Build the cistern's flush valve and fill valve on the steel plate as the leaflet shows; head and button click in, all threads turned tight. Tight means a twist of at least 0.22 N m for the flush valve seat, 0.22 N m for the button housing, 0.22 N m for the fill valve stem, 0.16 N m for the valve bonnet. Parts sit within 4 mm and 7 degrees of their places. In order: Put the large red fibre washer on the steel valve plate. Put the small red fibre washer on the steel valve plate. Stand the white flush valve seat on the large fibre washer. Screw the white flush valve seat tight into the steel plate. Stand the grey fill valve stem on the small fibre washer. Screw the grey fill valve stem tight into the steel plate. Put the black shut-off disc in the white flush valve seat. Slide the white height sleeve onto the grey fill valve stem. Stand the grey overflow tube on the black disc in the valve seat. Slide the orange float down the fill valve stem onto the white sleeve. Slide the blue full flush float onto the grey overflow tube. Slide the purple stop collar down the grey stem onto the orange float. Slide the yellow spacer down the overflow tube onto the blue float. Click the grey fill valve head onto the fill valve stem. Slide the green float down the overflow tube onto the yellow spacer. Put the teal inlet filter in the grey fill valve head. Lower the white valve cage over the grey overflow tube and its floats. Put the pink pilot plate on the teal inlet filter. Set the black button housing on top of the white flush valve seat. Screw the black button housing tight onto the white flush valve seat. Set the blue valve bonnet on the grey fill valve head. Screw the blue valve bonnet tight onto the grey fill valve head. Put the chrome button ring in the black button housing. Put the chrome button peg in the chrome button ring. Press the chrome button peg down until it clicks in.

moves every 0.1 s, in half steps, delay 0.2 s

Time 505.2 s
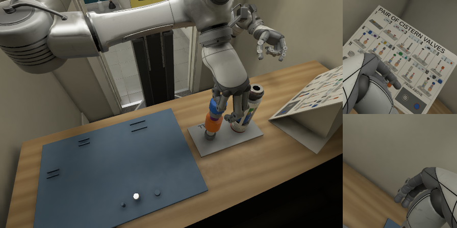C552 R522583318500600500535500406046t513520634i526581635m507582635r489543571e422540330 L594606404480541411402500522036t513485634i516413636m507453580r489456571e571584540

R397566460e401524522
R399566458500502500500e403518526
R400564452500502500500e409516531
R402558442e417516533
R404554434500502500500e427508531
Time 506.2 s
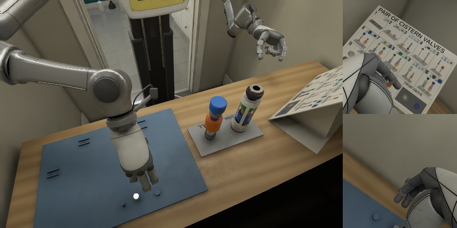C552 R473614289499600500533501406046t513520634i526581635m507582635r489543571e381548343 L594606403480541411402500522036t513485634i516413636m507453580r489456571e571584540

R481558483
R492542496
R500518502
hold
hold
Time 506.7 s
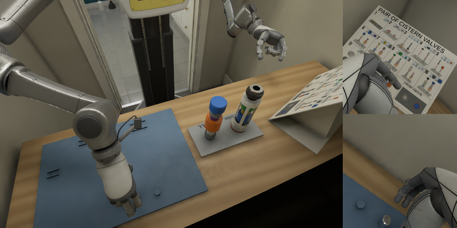C552 R466627282499600500533501406046t513520634i526581635m507582635r489543571e380554345 L594606403480541411402500522036t513485634i516413636m507453580r489456571e571584540

R500498500
R502504500t501503500i499497500m500497500
R502516500500502498500t501505500i499495500m500495500
R504524502m500495500
R502528502t501504500i500497500m500496500
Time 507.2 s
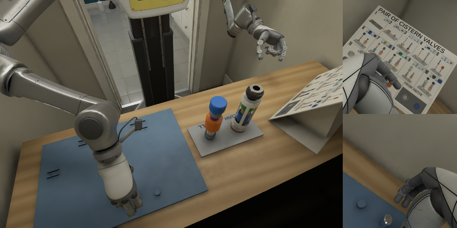C552 R467629282500600500533500406043t514521634i526580635m507580635r489543571e381555345 L594606403480541411402500522036t513485634i516413636m507453580r489456571e571584540

R500528502t500504500m500498500
R500528502t500499500
R500520500t500501500m500499500
R500510502
Rt500501500
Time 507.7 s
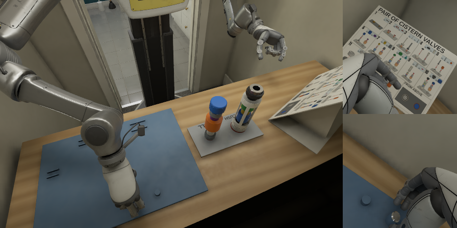C552 R467636282500600500532500405034t514525634i525576635m507576635r489543571e383560346 L594606403480541411402500522036t513485634i516413636m507453580r489456571e571584540

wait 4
R500498502
R502498502
hold
hold
hold
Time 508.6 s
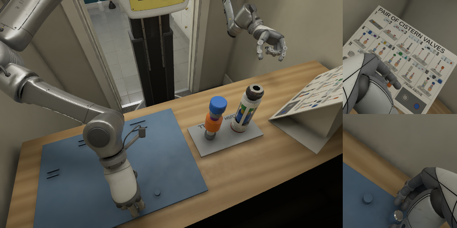C552 R468637282500600500532500405033t515526634i525576635m507575635r489543571e383561346 L594606403480541411402500522036t513485634i516413636m507453580r489456571e571584540

Rt500503500i500497500m500497500
Rt501504500i500496500m500495500
Rt501504500i500496500
Rt501504500i500496500m500495500
Rt501504500i500496500m500495500
Ri500496500m500495500
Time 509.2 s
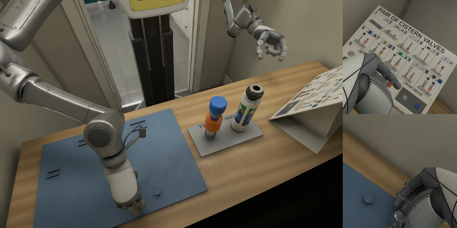C552 R468637282500600500532500405023t515531634i525571635m507569635r489543571e383561346 L594606403480541411402500522036t513485634i516413636m507453580r489456571e571584540

Rt501504500i500496500m500495500
Ri500496500m500495500
Rt500499500i500496500m500501500
Ri500495500m500501499
Ri500495500
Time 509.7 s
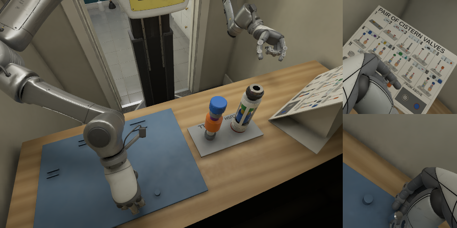C552 R468637282500600500532500405015t516533634i525564635m507565636r489543571e383561346 L594606403480541411402500522036t513485634i516413636m507453580r489456571e571584540

Ri500495500
Ri500495500
Ri500495500
Rt500506499i500498499m500498500
Rt501509498i499498498m500497499r500500497
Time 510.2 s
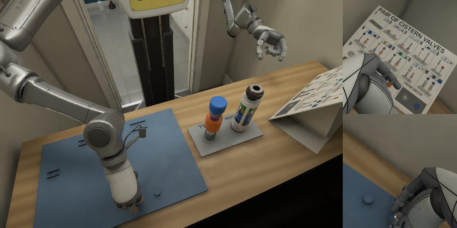C552 R468637282500600500532500405014t515532634i526558636m507566635r489543571e383561346 L594606403480541411402500522036t513485634i516413636m507453580r489456571e571584540

R500488502t501509498
R500472502t500508498i499497499m500496498r500500497
R510448508t500509498i499496499m500494498r500500497e496470490
R527428521t500509497i499495498r500500497e503462484
R551418536t500510497m499494497r500500497e517464479
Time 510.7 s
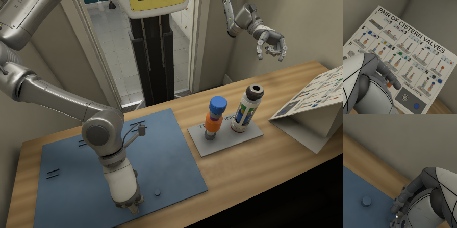C552 R468632283500600500532500405010t516535634i525557635m507565635r489544567e382558345 L594606403480541411402500522036t513485634i516413636m507453580r489456571e571584540

R572420551500498500500t500512496i499495498m499493497r500501497e533474475
R590426561t500513496m499492496r500501497e549484472
R596430566t500514495r500501497e563488468
R600432568t500515495i499495498m500491496r500501498e575488467
R600432566t500514496e583484467
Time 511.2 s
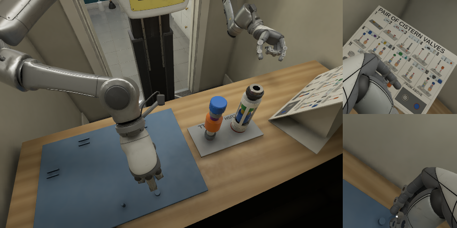C552 R487613295501600499533499406008t516536633i525556634m506565635r489545562e391552339 L594606403480541411402500522036t513485634i516413636m507453580r489456571e571584540

R600432562500498502500t500514496m500490496r500501499
R600432562t500514496r500501499
R600432560t500514496
R600434562t500514496e607476482
R600438564t499514496e611474488
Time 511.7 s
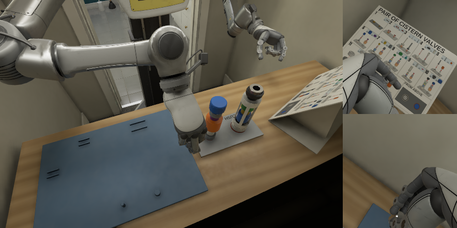C552 R512596311500600499534499406007t516537634i525555634m507565635r489546560e414548332 L594606403480541411402500522036t513485634i516413636m507453580r489456571e571584540

R597442570t499514496e612472494
R595446574t499514496i499496499e614476502
R595450578t499514496e618478510
R591456579t499514495e611476516
R587462577t499514495
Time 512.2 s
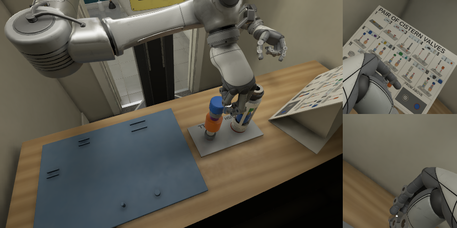C552 R538582328500600499534500406007t516537634i526555635m507565635r489546560e443541331 L594606403480541411402500522036t513485634i516413636m507453580r489456571e570584540

R577474571t499514495
R566492563t499514495
R546510546t499514495
R525524527t499514495
R510524512t498512496i499498499
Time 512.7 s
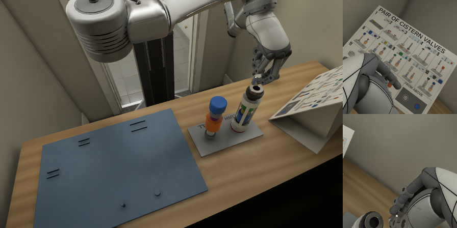C552 R557578345499600499534500406007t516537634i526555635m507565635r489546560e465539338 L594606404480541411402500522036t513485634i516413636m507453580r489456571e571584540

R500514504500502498500t498508497i499499499m500491496
Rt498508497
Rt498509497
Rt498510497i500499500m499492497
Rt498510497
